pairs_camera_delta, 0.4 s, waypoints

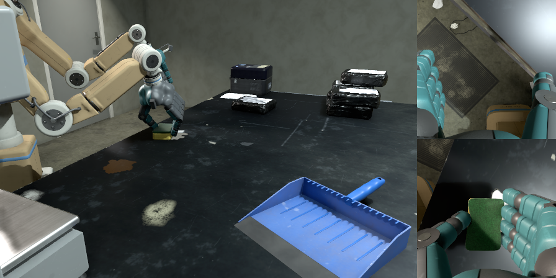R -160 -56 1187, 12 74 66, 99 -7 -10, 51, tips 0 -41 181, 43 36 183, 14 36 183, -14 36 183, -43 36 183. L -203 -248 1532, 40 80 44, 31 33 -89, 156, tips 0 97 180, 43 -93 183, 14 -93 183, -14 -93 183, -43 -93 183. Camera 406, -1 -94 -35

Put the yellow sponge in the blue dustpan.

R: position x=+25 y=-11 z=+30 rotation rx=-0.1 ry=-0.3 rz=+0.3 grip=-3 thumb thumb_x=+0 thumb_y=+2 thumb_z=+0 index index_x=+0 index_y=-1 index_z=+0 middle middle_x=+0 middle_y=-1 middle_z=+0 ring ring_x=+0 ring_y=-1 ring_z=+0 little little_x=+0 little_y=-1 little_z=+0 | L: position x=-2 y=-9 z=-2 rotation rx=+4.0 ry=+3.9 rz=-11.5
